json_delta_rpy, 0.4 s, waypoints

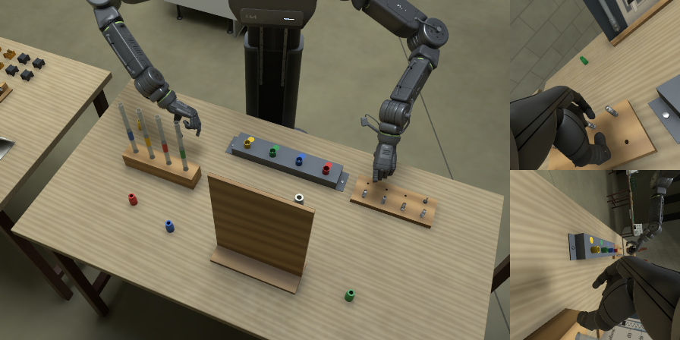R 420 -233 112, 53 12 -84, -22 98 0, 26, tips 13 13 104, 12 66 105, 6 37 62, -8 34 56, -18 33 50. L 506 348 85, 1 -1 -100, -99 12 -1, 14, tips 14 -21 90, 14 -57 92, 6 -37 62, -8 -34 55, -18 -33 50. Base. Camera 1362 63 1287, -57 -5 -82, -9 100 0

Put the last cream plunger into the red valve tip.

{"right": {"position": {"x": 0.2, "y": 0.1, "z": 0.0}, "thumb": {"thumb_x": 0.5, "thumb_y": 0.2, "thumb_z": 0.0}, "index": {"index_x": -0.1, "index_y": 0.2, "index_z": 0.0}, "middle": {"middle_x": 0.0, "middle_y": 0.0, "middle_z": 0.1}, "ring": {"ring_x": 0.0, "ring_y": 0.0, "ring_z": 0.1}, "little": {"little_x": 0.1, "little_y": 0.0, "little_z": 0.1}}, "left": {"position": {"x": 38.9, "y": 161.9, "z": -20.0}, "rotation": {"roll": 0.6, "pitch": 0.3, "yaw": 17.4}, "grip": 0.18, "thumb": {"thumb_x": 0.0, "thumb_y": 0.1, "thumb_z": 0.0}, "index": {"index_x": 0.1, "index_y": 0.0, "index_z": 0.0}, "middle": {"middle_x": 0.0, "middle_y": 0.0, "middle_z": -0.3}, "ring": {"ring_x": 0.0, "ring_y": 0.1, "ring_z": 0.0}, "little": {"little_x": 0.5, "little_y": -0.1, "little_z": -0.3}}, "base": {"forward": 0.1, "left": 0.0, "turn_left": 0.0}}
